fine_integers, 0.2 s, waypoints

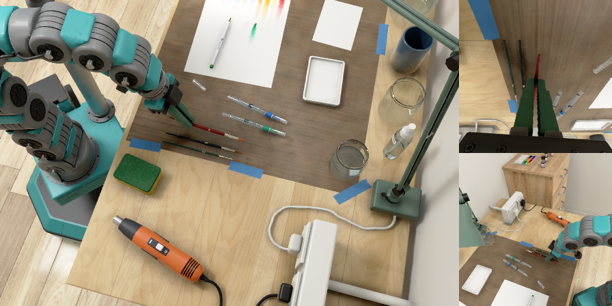R 295 318 798, 29 29 -91, -65 76 4, 5. Camera 765 163 1769, -33 19 -92, 50 86 0
29476,31779,79759,-9367,25828,2555,496

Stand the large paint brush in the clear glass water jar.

29409,32960,82604,-8308,26816,3706,0
